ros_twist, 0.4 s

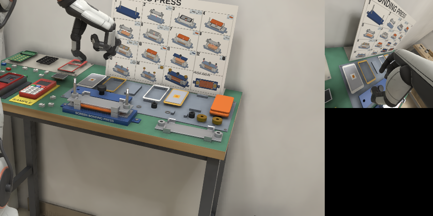R 679 75 112, 0 0 -100, 60 -80 0, 31, tips 23 29 167, 22 102 162, 9 61 105, -14 57 94, -30 55 84. Base. Camera -388 -464 523, 87 25 -43, 32 -94 9

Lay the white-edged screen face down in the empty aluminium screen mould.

twist: {linear: {x: 0.088, y: 0.058, z: -0.045}, angular: {x: -0.01, y: 0.01, z: -0.68}}
gripper: {position: 0.016}
thumb: {thumb_x: -0.001, thumb_y: 0.024, thumb_z: 0.000}
index: {index_x: 0.004, index_y: -0.026, index_z: -0.014}
middle: {middle_x: -0.001, middle_y: 0.001, middle_z: -0.019}
ring: {ring_x: 0.000, ring_y: 0.001, ring_z: -0.018}
little: {little_x: 0.001, little_y: 0.004, little_z: -0.016}
cmd_vel: {linear: {x: 0.000, y: 0.000}, angular: {z: 0.000}}
